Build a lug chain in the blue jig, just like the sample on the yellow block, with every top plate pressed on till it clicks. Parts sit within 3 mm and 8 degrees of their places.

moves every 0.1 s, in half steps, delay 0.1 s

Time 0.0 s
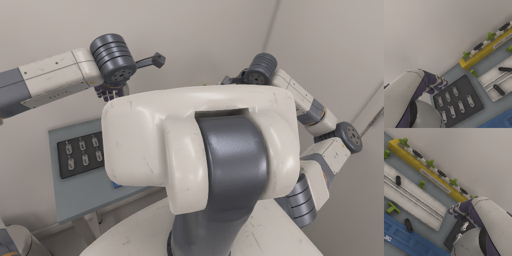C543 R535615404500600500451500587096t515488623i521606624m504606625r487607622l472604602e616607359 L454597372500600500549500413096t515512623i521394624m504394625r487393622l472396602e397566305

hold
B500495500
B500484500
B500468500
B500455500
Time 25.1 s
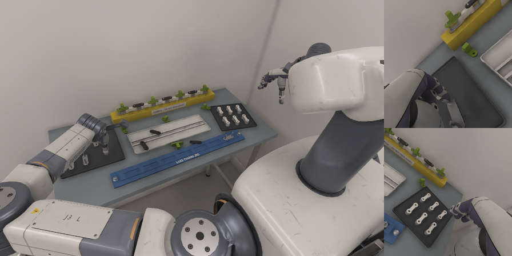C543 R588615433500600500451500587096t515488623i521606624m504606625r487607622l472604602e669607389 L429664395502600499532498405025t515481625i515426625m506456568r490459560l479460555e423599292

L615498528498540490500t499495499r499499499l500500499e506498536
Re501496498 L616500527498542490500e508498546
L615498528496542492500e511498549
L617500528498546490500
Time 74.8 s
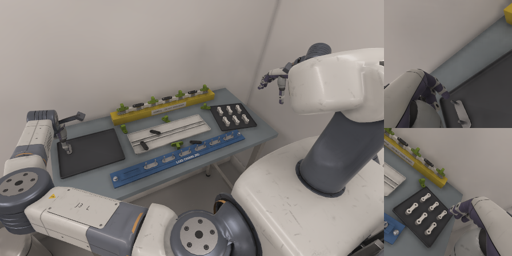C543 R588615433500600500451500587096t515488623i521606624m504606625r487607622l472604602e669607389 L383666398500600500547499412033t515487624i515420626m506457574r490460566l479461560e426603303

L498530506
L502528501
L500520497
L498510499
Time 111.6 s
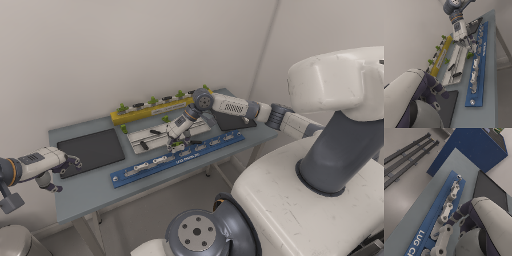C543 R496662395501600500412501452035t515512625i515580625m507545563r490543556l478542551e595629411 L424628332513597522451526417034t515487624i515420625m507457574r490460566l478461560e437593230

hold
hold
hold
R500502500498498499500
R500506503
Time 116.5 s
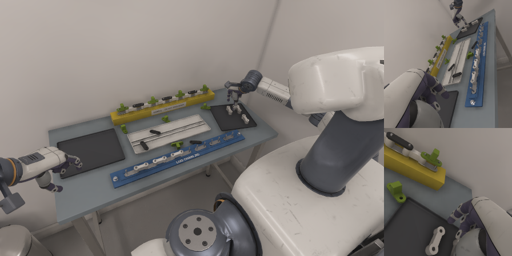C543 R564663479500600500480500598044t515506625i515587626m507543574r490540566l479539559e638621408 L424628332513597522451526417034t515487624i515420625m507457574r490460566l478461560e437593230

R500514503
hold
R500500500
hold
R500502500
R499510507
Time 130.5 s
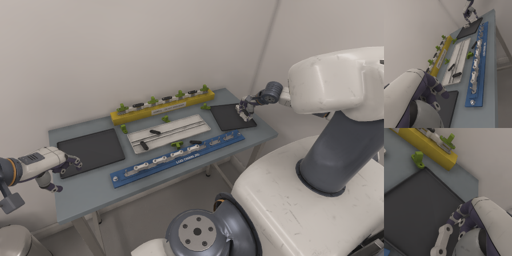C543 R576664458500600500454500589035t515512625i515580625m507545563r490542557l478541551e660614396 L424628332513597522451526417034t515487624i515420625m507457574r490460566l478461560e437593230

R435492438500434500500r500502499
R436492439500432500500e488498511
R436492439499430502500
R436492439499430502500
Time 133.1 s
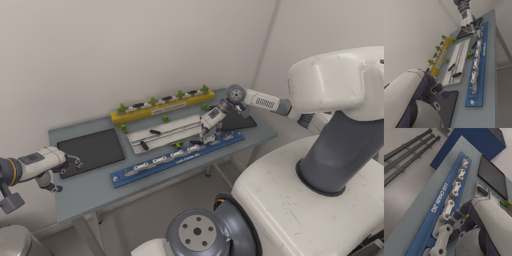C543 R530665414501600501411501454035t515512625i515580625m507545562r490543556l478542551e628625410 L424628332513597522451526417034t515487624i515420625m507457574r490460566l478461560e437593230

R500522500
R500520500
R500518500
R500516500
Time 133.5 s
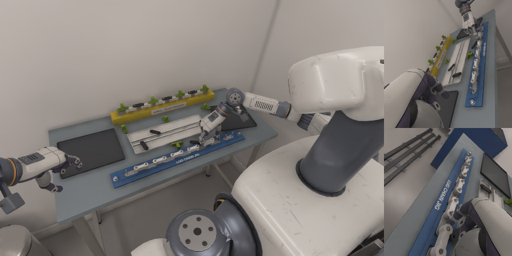C543 R530669414501600501411501454035t515512625i515580625m507545562r490543556l478542551e628626410 L424628332513597522451526417034t515487624i515420625m507457574r490460566l478461560e437593230

hold
hold
R500500500
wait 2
Rt501505500i500496500
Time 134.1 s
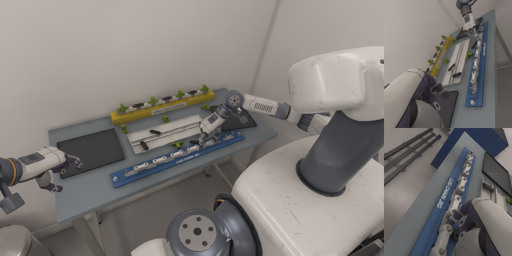C543 R530671414501600501411501454037t515511624i515581625m507545562r490543556l478542551e628627409 L424628332513597522451526417034t515487624i515420625m507457574r490460566l478461560e437593230

Rt500500499i500499500
Rt500498500i500502500
Rt500496500i500504500
Rt500494500i500507500m500499503r500499502l500499501
Rt500496500m500499506r500496504l501497503
Rt500498500i500503500r500499505l501498505
Rm500500506r500499503
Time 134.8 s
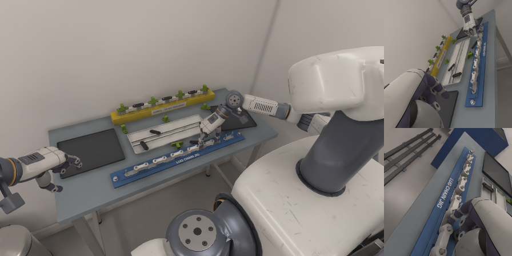C543 R530671414501600501411501454045t515506624i515587625m507544567r490541558l479539553e628627409 L424628332513597522451526417034t515487624i515420625m507457574r490460566l478461560e437593230

R500492500t500501500m500500506r500501505l500500502
R502478501l500500502
R507466511500504500500
R515466520500510500500m499500502r500500502l500500502
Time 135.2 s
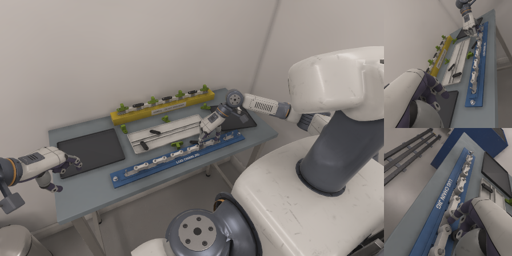C543 R530668415501600501411501454044t515506624i515587625m507544573r490541564l479539557e629625410 L424628332513597522451526417034t515487624i515420625m507457574r490460566l478461560e437593230

R524472533500520500500l500500502
R533480548500530500500m500500501r500499501
R541488560500542500500r500499501
R549494569500552500500e554478485
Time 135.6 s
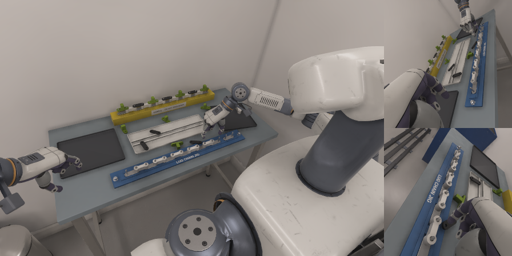C543 R535663422501600501405501469044t515506624i515587625m506544574r490541565l478539559e636622409 L424628332513597522451526417034t515487624i515420625m507457574r490460566l478461560e437593230

R552498575500560500500l501500501e555476484
R552498578502564501500
R552500575502566501500
R552500575500568500500
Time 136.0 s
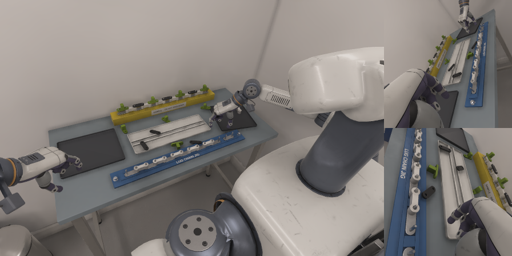C543 R546662438501600500401501511044t515506624i515587625m506544575r490540566l479539560e646618405 L424628332513597522451526417034t515487624i515420625m507457574r490460566l478461560e437593230

R549500572500566500500
R548500571502566501500
R551500574503568500500
R551500574500566500500
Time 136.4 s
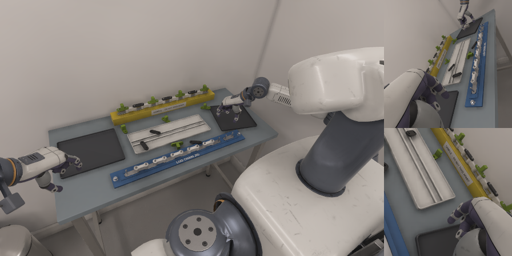C543 R556662453500600500417500556044t515506624i515587625m506544575r490540566l479539560e650616403 L424628332513597522451526417034t515487624i515420625m507457574r490460566l478461560e437593230

R551500574500564500500
R552500578500566500500
R551500574501562498500
R549500572501556498500
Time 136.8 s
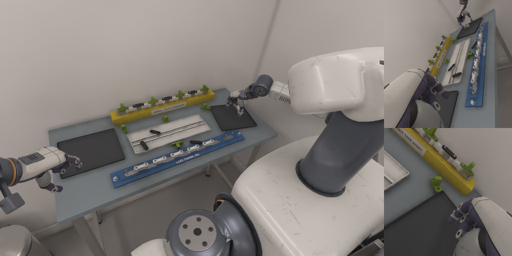C543 R567662468500600499451500587044t515506624i515587625m506544575r490540566l479539560e649617403 L424628332513597522451526417034t515487624i515420625m507457574r490460566l478461560e437593230

R541504563500546500500e483496511
R536506554500538500500e484498510
R528510542501526498500
R519516527501514498500
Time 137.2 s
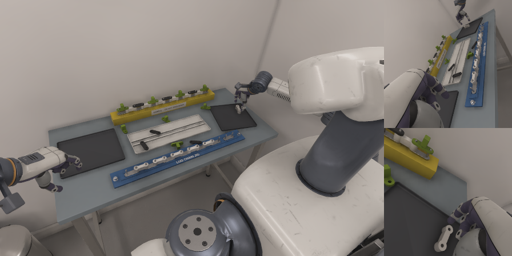C543 R575663481500600499480500598044t515506624i515587625m506544575r490540566l479539560e646617405 L424628332513597522451526417034t515487624i515420625m507457574r490460566l478461560e437593230

R511514515
R505508507
hold
hold
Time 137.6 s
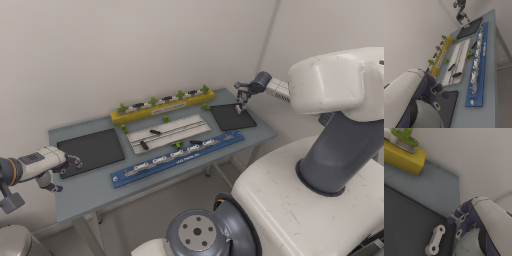C543 R577665484500600500484500599044t515506624i515587625m506544575r490540566l479539560e645618405 L424628332513597522451526417034t515487624i515420625m507457574r490460566l478461560e437593230

hold
hold
R498510506
R497520513
R497530510
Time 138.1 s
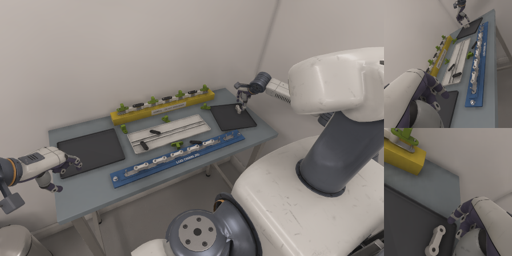C543 R577667485500600500484500599044t515506624i515587625m506544575r490540566l479539560e644619406 L424628332513597522451526417034t515487624i515420625m507457574r490460566l478461560e437593230

R499530504
R500528500
R500522500
R500512500
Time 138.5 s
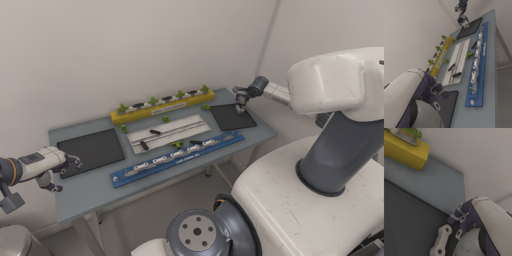C543 R577672485500600500484500599044t515506624i515587625m506544575r490540566l479539560e643621406 L424628332513597522451526417034t515487624i515420625m507457574r490460566l478461560e437593230

hold
hold
Rt500505500i500494500
hold
hold
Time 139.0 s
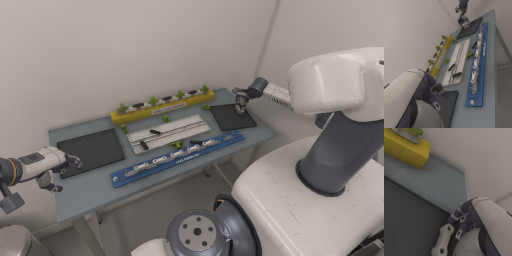C543 R577673485500600500484500599041t515508624i515584625m506544575r490540566l479539560e643621406 L424628332513597522451526417034t515487624i515420625m507457574r490460566l478461560e437593230

Rt500504500i500495500
Rt500504500i500495500
Rt500501500i500499500
Rt500505500i500495500m500500498r500500499l500500499
Rt501508500i501492500m500500497r500500497l500500497
Rm500500497
Rt501510499i501491499m500500497r500500497l501500497
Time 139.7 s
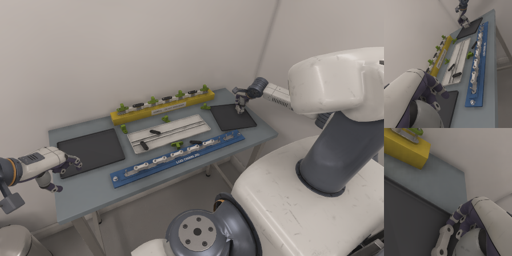C543 R577673485500600500484500599035t515511625i515580626m506544572r490540564l479539558e643621406 L424628332513597522451526417034t515487624i515420625m507457574r490460566l478461560e437593230

Rm500500497r500500497l501501497
Rm500500497
Rm500500497r500500497l500500498
Rm500500497r500500497l500500498
R500492497
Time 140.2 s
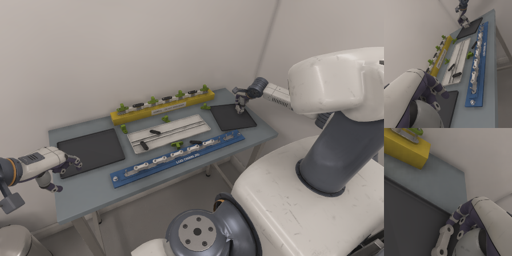C543 R577673485500600500484500599035t515512624i515580625m507544567r490540560l479540554e643621406 L424628332513597522451526417034t515487624i515420625m507457574r490460566l478461560e437593230

R497480495m500500497r500501498l500501498
R493472486500496500500
R489474475500488500500
R483480465500478500500m500501498r499501499l500501499
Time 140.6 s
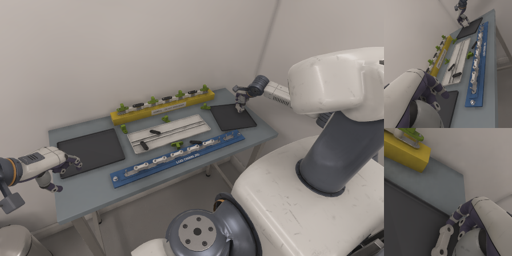C543 R575668483500600500480500598035t515512624i515580625m507544564r491541558l479541552e645619405 L424628332513597522451526417034t515487624i515420625m507457574r490460566l478461560e437593230

R478484455500466500500
R474486447499456502500
R470488439499446502500r500501499
R467488433498440499500
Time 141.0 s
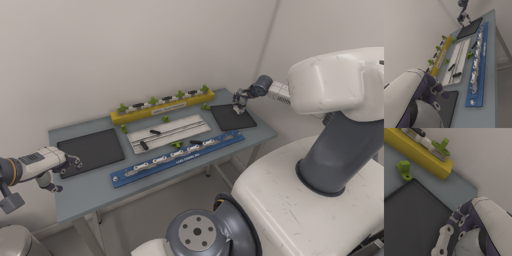C543 R570666472500600500453500588035t515512624i515580625m507545563r490542557l478541551e650617403 L424628332513597522451526417034t515487624i515420625m507457574r490460566l478461560e437593230

R467490431498434499500e521484491
R467490433499434502500
R469492435499434502500
R470490436497432500500
